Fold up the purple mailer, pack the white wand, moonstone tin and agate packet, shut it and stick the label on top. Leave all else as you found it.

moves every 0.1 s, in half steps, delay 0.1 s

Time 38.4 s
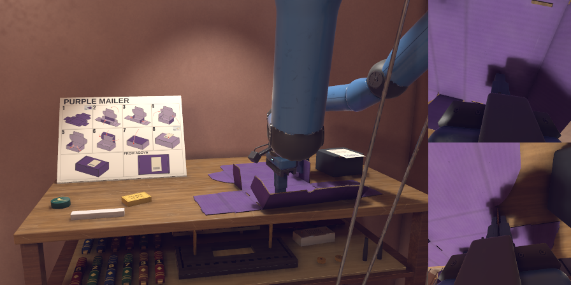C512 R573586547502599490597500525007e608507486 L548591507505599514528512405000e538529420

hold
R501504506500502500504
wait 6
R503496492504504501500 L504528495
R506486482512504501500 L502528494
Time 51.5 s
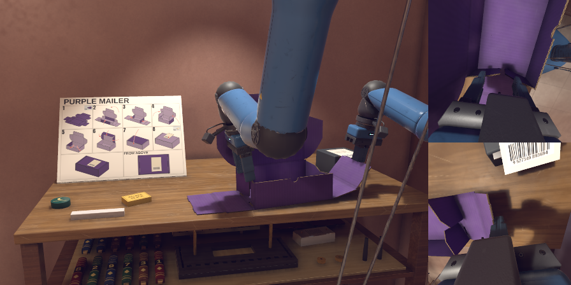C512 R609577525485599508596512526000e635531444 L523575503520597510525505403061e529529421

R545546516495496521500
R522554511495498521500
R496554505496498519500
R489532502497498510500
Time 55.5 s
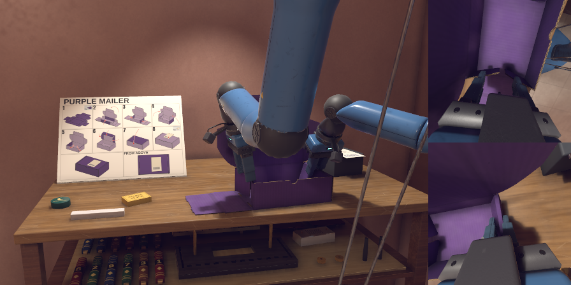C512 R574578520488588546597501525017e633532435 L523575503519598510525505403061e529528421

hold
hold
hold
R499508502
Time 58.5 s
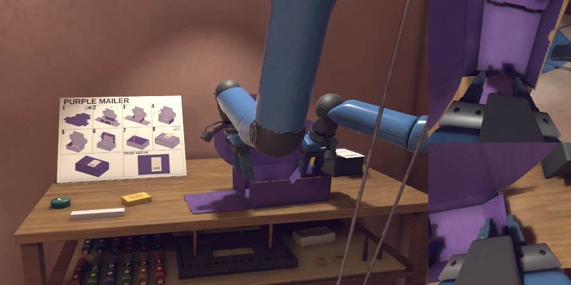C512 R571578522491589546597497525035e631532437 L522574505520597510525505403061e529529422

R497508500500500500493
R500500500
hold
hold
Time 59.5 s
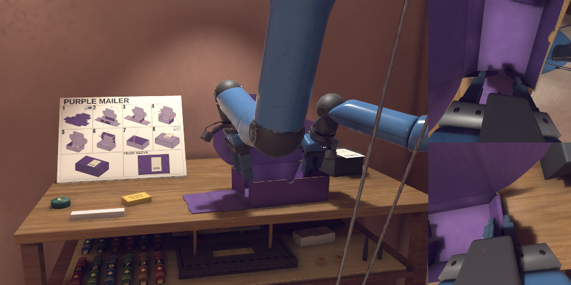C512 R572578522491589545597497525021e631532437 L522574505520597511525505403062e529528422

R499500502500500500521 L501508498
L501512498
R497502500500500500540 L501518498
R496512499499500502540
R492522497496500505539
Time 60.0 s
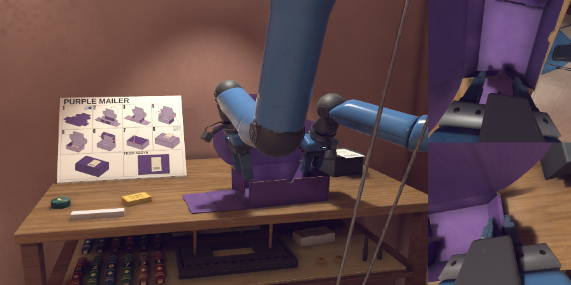C512 R572578522490588546597498525031e631532437 L522574505520597511525506403061e529528422

R490532497496500502500
R488536499497500500500
R488536499
R490534500498500499481
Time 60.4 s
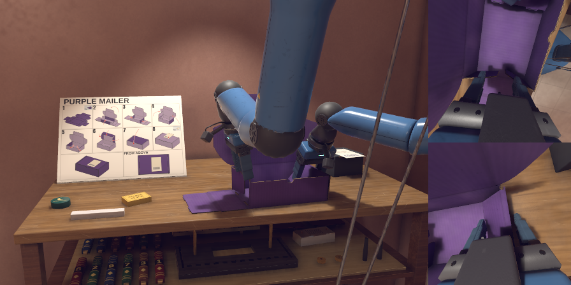C512 R570585521488589544597501525063e631532437 L522575505520597511525506403061e529528422

R500522503
R512508507498500499464
R517502507
R517500507500500500460
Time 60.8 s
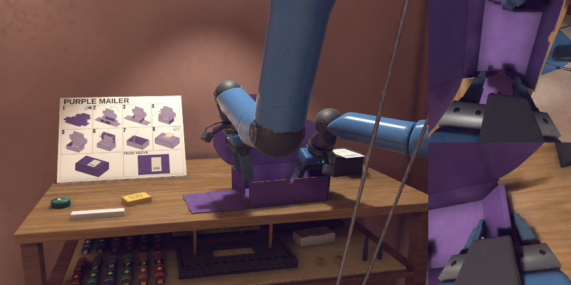C512 R571589521489590543597500525060e631532438 L522575505520597511525506403061e529528422

R515500506500500500460
R512500507500500500472
hold
hold
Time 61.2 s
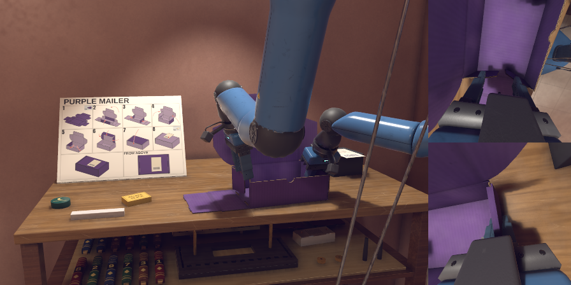C512 R574589522488590543597501525014e632532437 L522574505520597511525506403061e529528422

L500518497
R499500502
R499500502499500502496
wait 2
R499512504500500500500 L500514497
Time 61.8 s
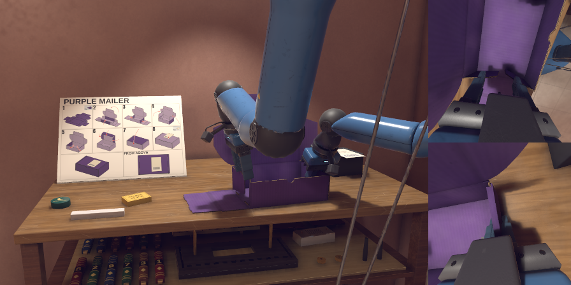C512 R574589522489590543597500525013e632532437 L522575505520597512525506403061e529528422

R497522508502500501500 L500512497
R497526510508500503500 L500512497
R498526513516500505500
R497524515521500505500
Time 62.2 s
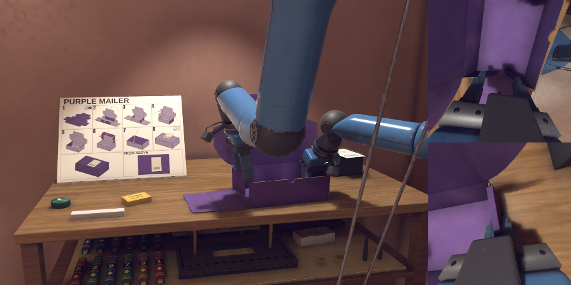C512 R574589523488588546597501525014e632532437 L522574505520597511525506403061e529528422

R497522518524500505500
R496516519530500507500
R495514521531500508500
R496514519527500507500
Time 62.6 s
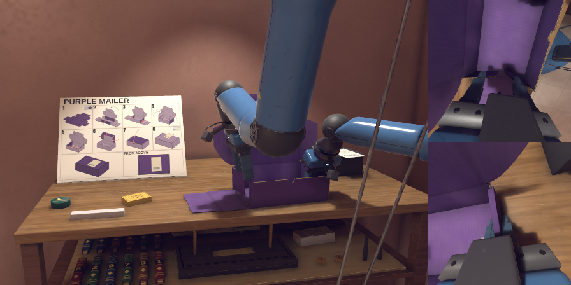C512 R573589524486584553597500525014e634532435 L522574505520597511525506403061e529528422

R498518516522500507500
hold
R498520513
L496512499
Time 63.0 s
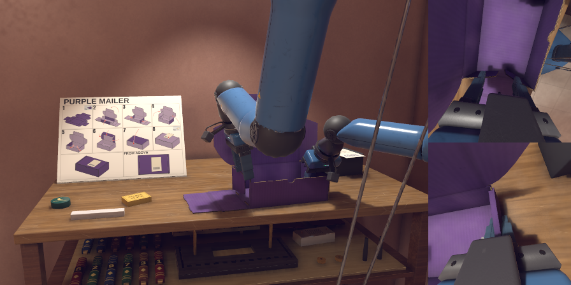C512 R573588525485581556597501525014e635532434 L522574505520597511525506403061e529528422

R498518513 L485512497
L475508494
L478496496
R501518513 L487478498500498500494
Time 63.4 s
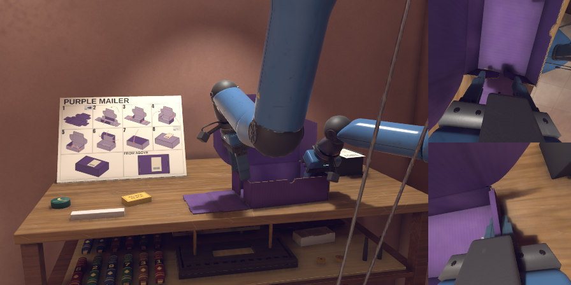C512 R573588525484581556597500526014e635532433 L519574504520597510525505403062e528528422

L488468496500486500500
L485470494502474501486
L482480491502468501500
L483490490502464501492
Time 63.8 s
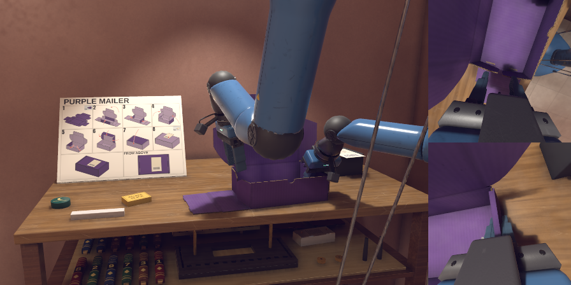C512 R573588525484581557596500526014e635532433 L517568502519597513535506406048e528529420

L483496490500462500500
L482498491500462500494
L482500494500464500500
L484500495498464499495
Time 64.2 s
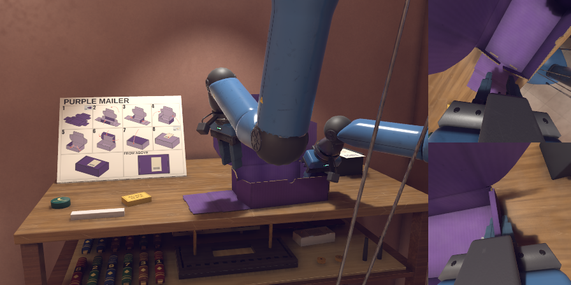C512 R573588525484581557596501526014e635532433 L513566498513597520563507422034e529530415

L482504497497462498500
L481506499496462495495
L483508500496464495500
L482510501496464495495
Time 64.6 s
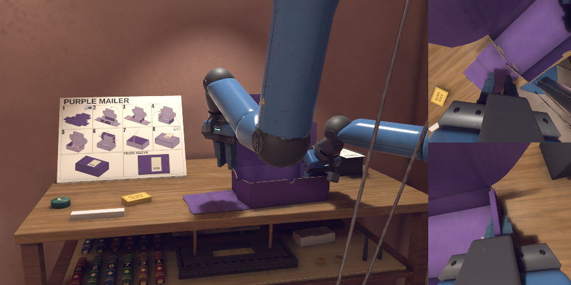C512 R573588525484581557596501526014e635532433 L509566497510597521582504443024e529531413

L482510501496464495500
L484508501496464495495
L484508501496464495500
L482510501496464495496
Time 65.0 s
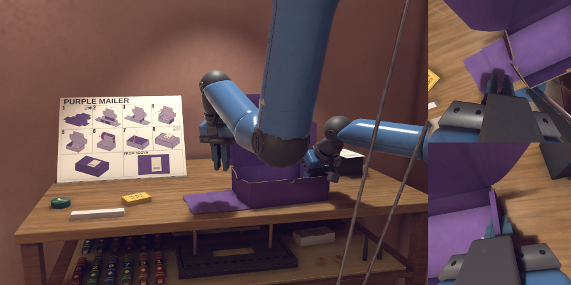C512 R573588525484581557596500526014e635532433 L505568496507597521595500468014e529531412

L482510501496464495500
L482510501496464495500
L479510502495464494500
L476512502494462495490
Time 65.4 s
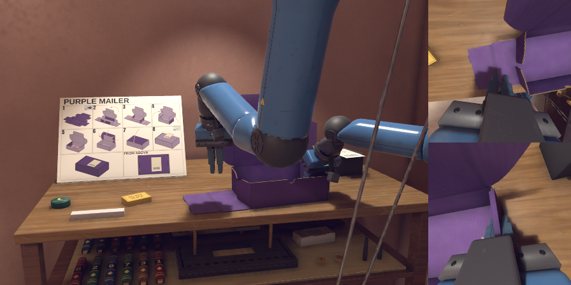C512 R573588525484581557596501526014e635532433 L502570495506598521600495496010e529531412

L466520500491464496500
L450528498487468498500
L427538498483480500500
L413550501479492502500
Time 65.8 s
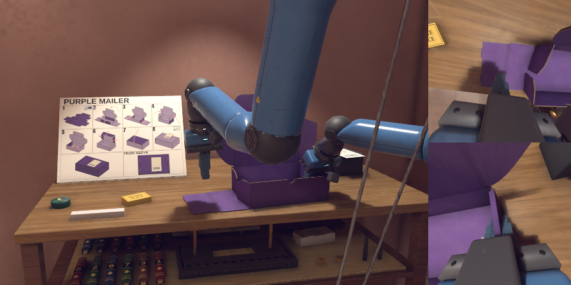C512 R573588525484581557597501526014e635532433 L492574494503599514597494522000e526530416

L422558502480498503500
L446560503485500504500
L475552504
L496538505
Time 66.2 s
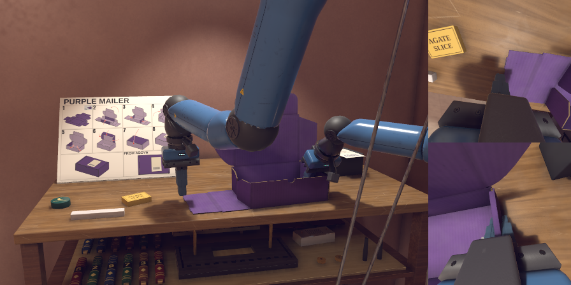C512 R573588525484581557596500526014e635532433 L478587494502600501597498525000e518526425

L504520505
hold
hold
hold
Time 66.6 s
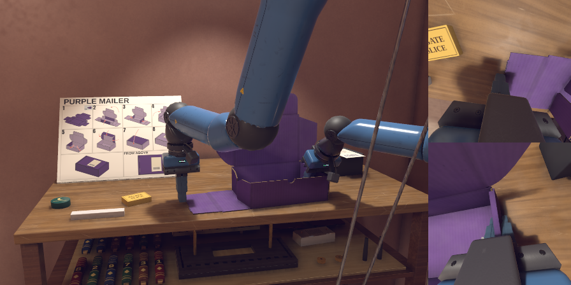C512 R573588525484581557597500526014e635532433 L478590494501600501597498525000e518526426

hold
hold
L500504503
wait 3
R500520510 L496512499498498499500
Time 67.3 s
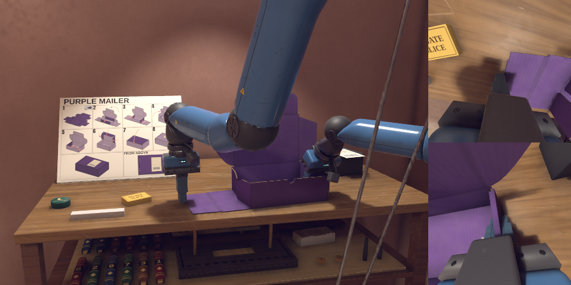C512 R573588525484581557597500526014e635532433 L479590494501600501597498525000e518526425

R499520509 L494520495
L498516499
L505508504
L511504505
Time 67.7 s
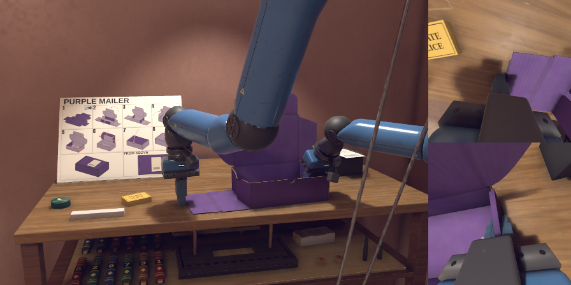C512 R573588525484581557596500526014e635532433 L478592493502600501597498525000e518526425

R501520508 L512504507
L511504508
L511500508
L512486507
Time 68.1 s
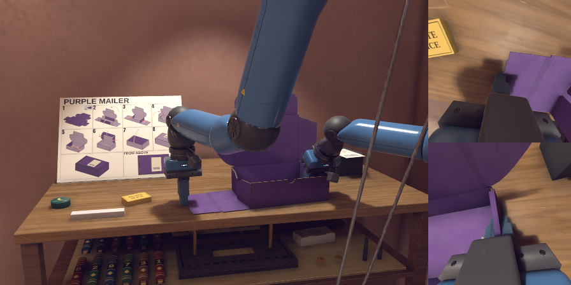C512 R572588525484580557596500527014e635532433 L479592493501600501597499526000e519526425

L515470506
L521462508505500496500
L526462509509500494500
L530464510512502494500
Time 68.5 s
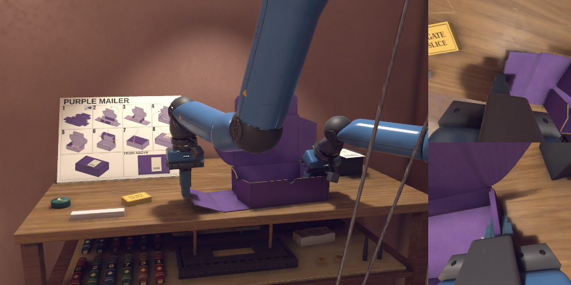C512 R573587525484580557596500526014e635532433 L481585494501600503596498526000e520527424

L535468510513502492500
L539472511511502491500
L535480510510504490500
L499500502506504485500
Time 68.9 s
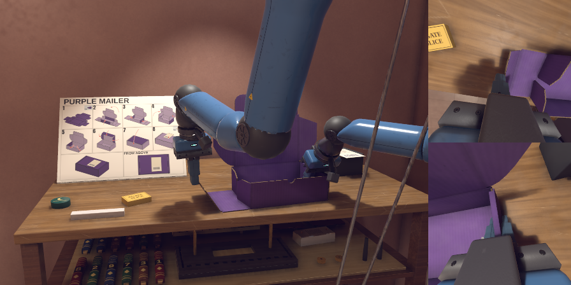C512 R573587525484580557596500526014e635532433 L488577496505599513596492525000e523528420

R501520508 L462520492501502481500
R503518510 L447540488499502482500
R504518508 L448552489496502485500
L471558496492500494500
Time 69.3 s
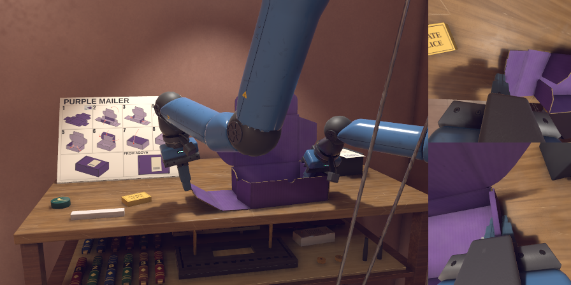C512 R573587525484580557596501526014e635532433 L481583493517597514595480523000e518527421

L495556504489500502500
L510536507492500504500
L514510508499500502500
L514494505505500496500
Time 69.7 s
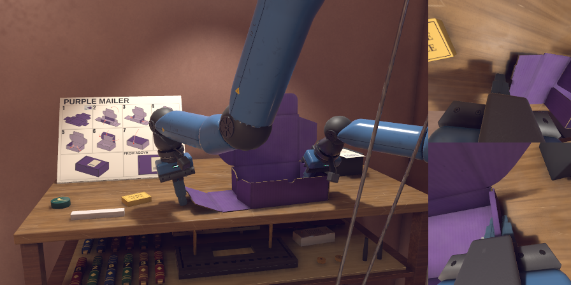C512 R573587525484580557596501526014e635532433 L479592494518598508595481525000e515525425

L511486505511500491500
L511484508516502485500
L517482510517502480500
L525476511518504479500
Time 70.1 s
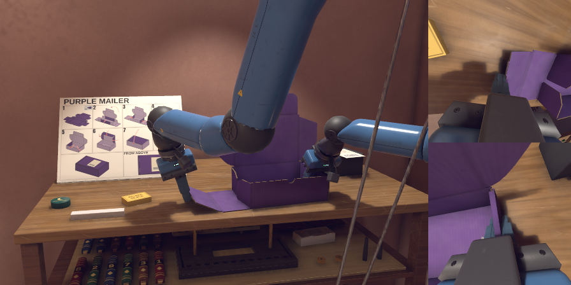C512 R573587525484580557597501526014e635532433 L482588494526595518593470522000e516526422

L533464512520504480510
L543450516518502489507
L549438521517502497519
L555436526515502503500
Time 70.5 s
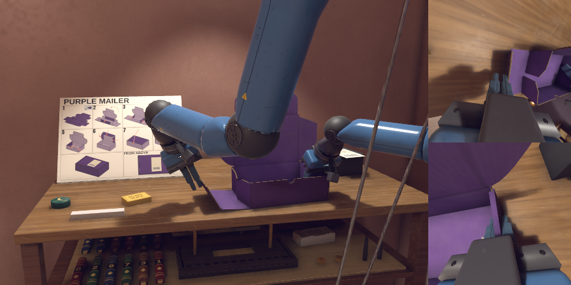C512 R573587525484580557597500526014e635532433 L489580497536589529590458515008e518528418

L559442528514500508532
L556458529516498512500
L553474526517496515540
L552488528514494518527
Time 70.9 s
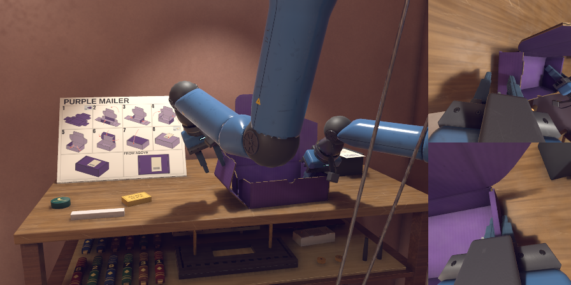C512 R573587525485580557597501525014e635532433 L502567502529586541593464510044e525530413

L552498528509492521521
L548512523506488526500
L543522519503486530488
L537530514499486529500
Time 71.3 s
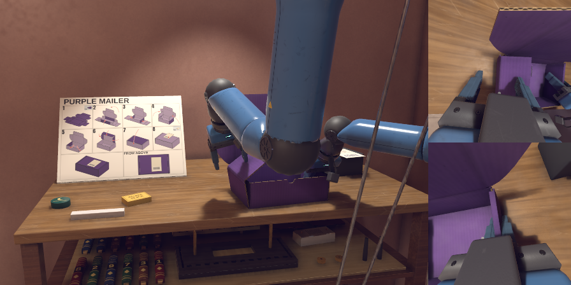C512 R573587525485580557597501525014e635532433 L514567506510587548597480515073e532532406

L532536514496486526485
L528540513495488521500
L525544511493492512500
L516548509494496505500
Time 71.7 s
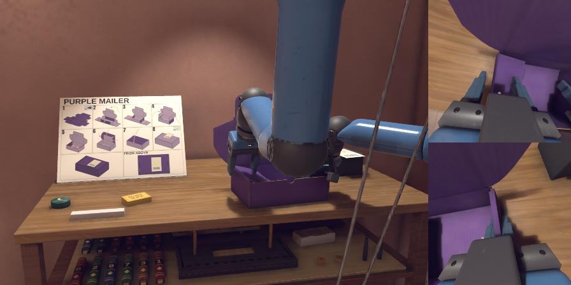C512 R573587525484580558597501525014e635532433 L521574509490588546597498525058e535532403

L508554506496500502504
L503554502
L502550501498500499486
L493532500
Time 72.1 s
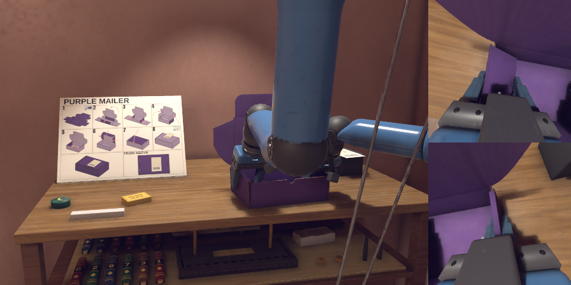C512 R573587525484580557597501526014e635532433 L523585509488589543597500526062e535532404

L484512498498500499464
L481502499
R504518508 L480500500500500500490
L483500500500500500490
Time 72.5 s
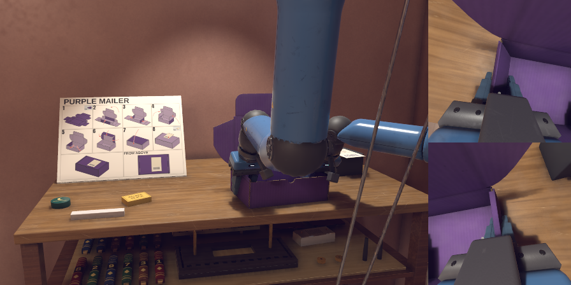C512 R573587525484580558597501526014e635532433 L520588508489590542597500526031e535532404

L484498501500500503490
L486498502500500503490
L490504503500500500475
L495516504502500501500
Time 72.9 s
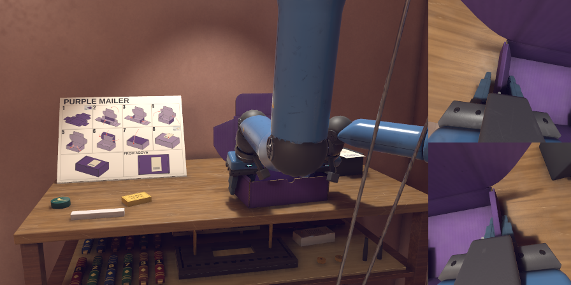C512 R572587525483580557597501526014e635532433 L519588508489590542597500526033e534532404

L491528506505500504500
L497530508510500503500
L495532511516500505500
L495530514521500505500
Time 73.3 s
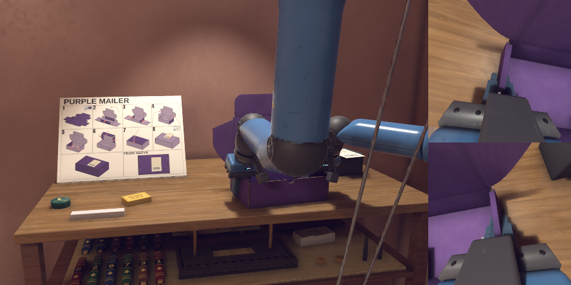C512 R572587525484580558597501526014e635532433 L518589508488588546596500526014e534532404

L497528515524502508496
L497524515527502507505
L495520516530502507500
L497520515525502506500
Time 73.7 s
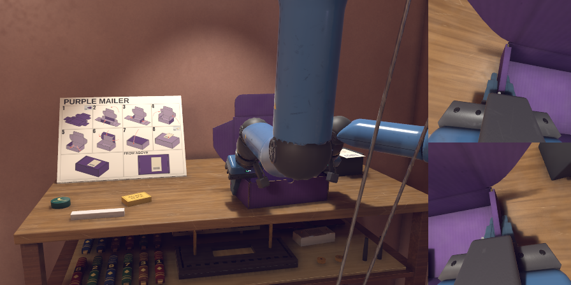C512 R572587525484580558597501525014e635532433 L517588510485583554596500526014e535532400

hold
hold
hold
hold
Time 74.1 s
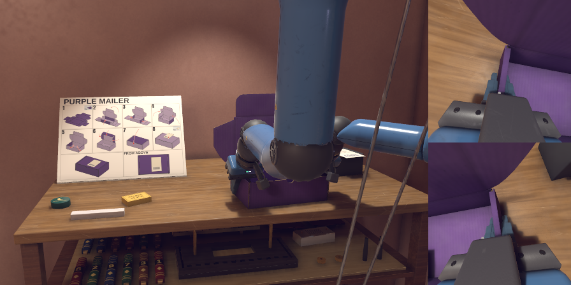C512 R572587525484580558597501525014e635532433 L517588510484581557596500526014e535532399

hold
hold
R501510506506500502500 L498514506509500501500
R500500503500500500519 L499504504502500501518
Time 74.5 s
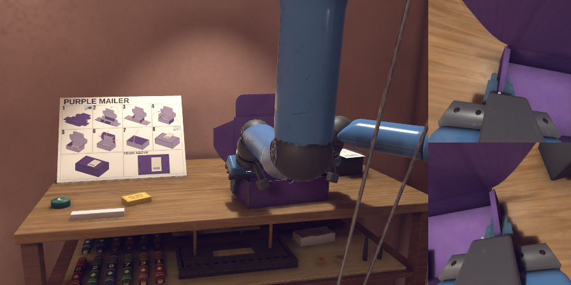C512 R572587525484580558597501525014e635532433 L517588510484581557596500526014e535532399

R498498503 L499502504502500501500
R498498503
R501500498503500502500
hold
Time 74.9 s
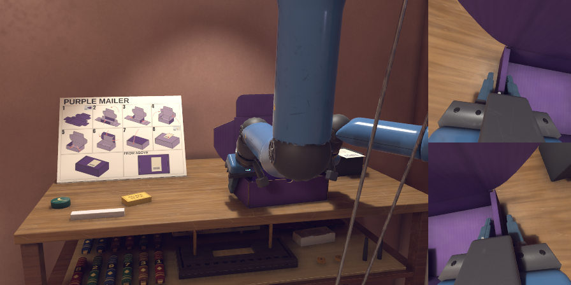C512 R572587526484581557597501525033e635532433 L517587511485582556597500526032e535532399

hold
R500500500 L498504499
R501482496 L499488494
R503460490 L501468488
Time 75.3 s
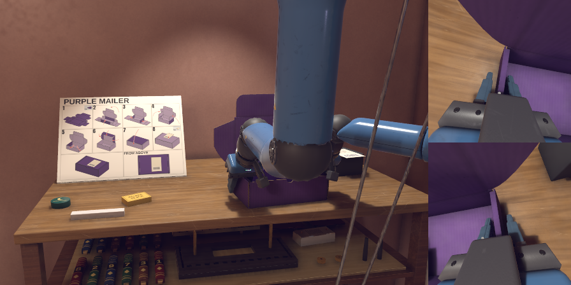C512 R573586525484580557597501525033e635532433 L517587511484581556596500526032e535532399

R507440480497498500500 L503448485500500500500
R513426472490498500503 L504436478497502498503
R529426464481496499500 L502430464489504492500
R547436460474494498504 L499432450482504487505
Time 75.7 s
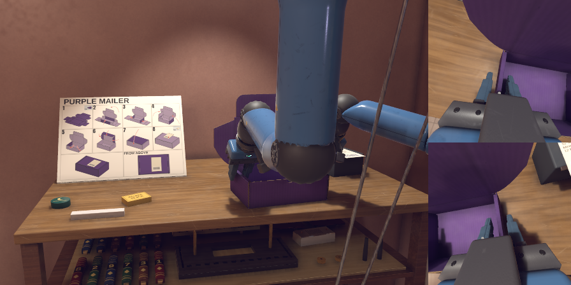C512 R575572520483583553596503527033e638532430 L517575506486583555597499525032e536532395

R571456460478494499500 L496446435481502489500
R592472463487494498503 L493462418486498492503
R600480462492494497500 L492472410491496496500
R597480462494496498500 L493476408491494499500
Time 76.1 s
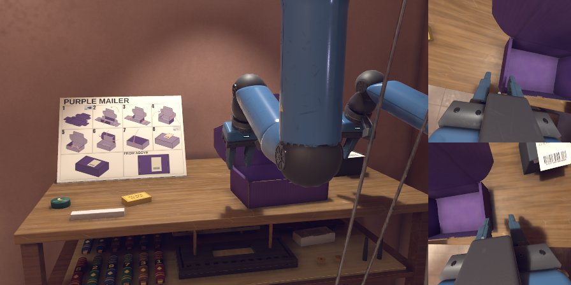C512 R592563512482590540595505531039e642532424 L516564491493589545597495525039e537532390

R578484471495496496500 L496482425493494500500
R557490480495498496500 L496490448494496498500
R530498492 L495498476
L496500495
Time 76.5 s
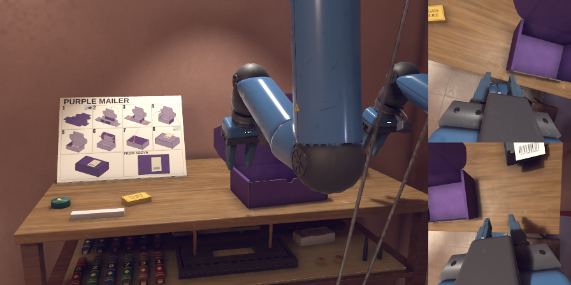C512 R607559505482591537594505533039e644531414 L515560476492591541596495529039e540531380

hold
hold
hold
L501500498
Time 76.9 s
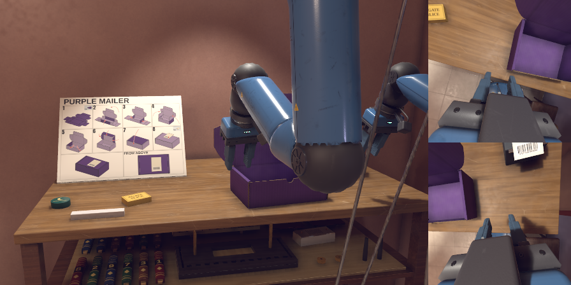C512 R607560506482591536594505533039e644530413 L515560476493591540596495529039e540530379

R501498498 L501500498
R502498497 L501500496
L501500496
hold
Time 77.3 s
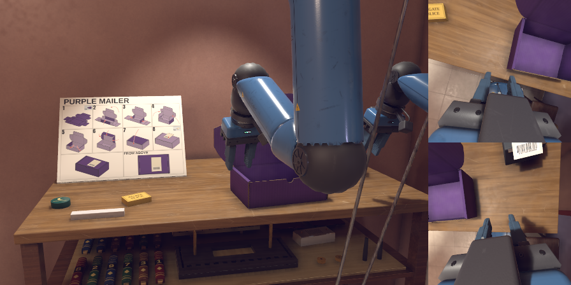C512 R607559505482591537594505533039e644530413 L515560475492591540596495529039e541530379

hold
B501502499
B503510494
R498500499 B508523487
B511533483
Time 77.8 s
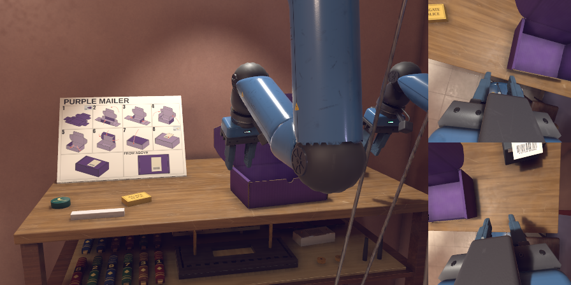C512 R607560505482591537595505532039e643530412 L515560476492591540596496528039e539530379

B511533484
B507522489
hold
L516494499
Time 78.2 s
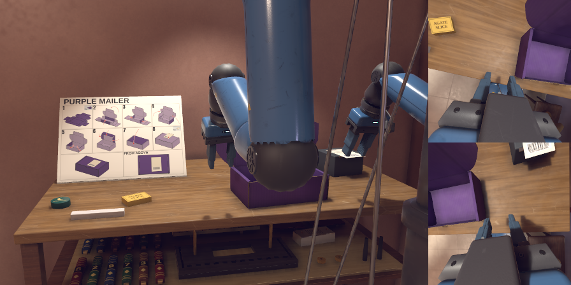C512 R596559505485592537596504528039e630530410 L502561480495591541597494524039e525530381

hold
hold
hold
hold
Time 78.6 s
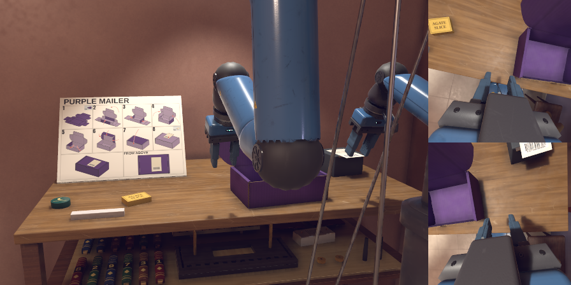C512 R601560505484591537596506528039e631530410 L507559479494591541597496524039e525530381

hold
hold
hold
hold
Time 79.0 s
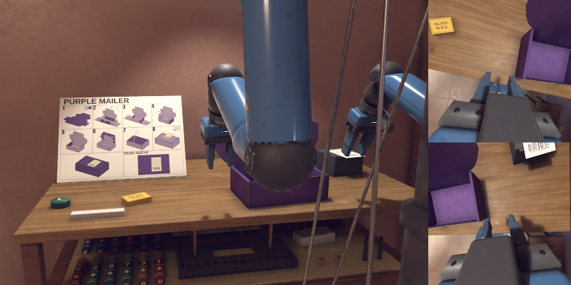C512 R597559505485592537596505528039e630530410 L503560479495591541597495524039e525530381

L491498499500490500500
L470502498498480499503
L452506497497474498500
L442506497497468498500
